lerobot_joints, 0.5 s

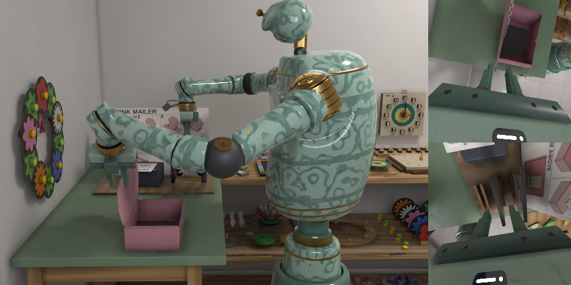R joints 67 74 -64 108 118 -110 67, 419 -408 184, 0 1 -100, 1 -100 -1, 40. L joints 68 38 -46 73 126 -116 -25, 565 229 218, -1 -50 -87, -100 1 0, 26. Torso joints 356. Base. Camera 315 1429 600, 0 -97 -22, -100 0 -1
{"right_j1.pos": 67.0, "right_j2.pos": 74.5, "right_j3.pos": -63.7, "right_j4.pos": 107.9, "right_j5.pos": 118.4, "right_j6.pos": -110.1, "right_j7.pos": 66.8, "right_grip.pos": 36, "left_j1.pos": 67.9, "left_j2.pos": 37.5, "left_j3.pos": -45.5, "left_j4.pos": 72.8, "left_j5.pos": 126.2, "left_j6.pos": -115.5, "left_j7.pos": -24.7, "left_grip.pos": 24, "t1.pos": 356.0, "forward.pos": 0.0, "left.pos": 0.0, "turn_left.pos": 0.0}

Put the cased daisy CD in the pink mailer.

{"right_j1.pos": 61.4, "right_j2.pos": 72.9, "right_j3.pos": -64.7, "right_j4.pos": 106.1, "right_j5.pos": 110.8, "right_j6.pos": -102.5, "right_j7.pos": 63.1, "right_grip.pos": 36, "left_j1.pos": 67.9, "left_j2.pos": 37.6, "left_j3.pos": -45.5, "left_j4.pos": 72.9, "left_j5.pos": 126.2, "left_j6.pos": -115.5, "left_j7.pos": -24.7, "left_grip.pos": 24, "t1.pos": 355.9, "forward.pos": 0.0, "left.pos": 0.0, "turn_left.pos": 0.0}
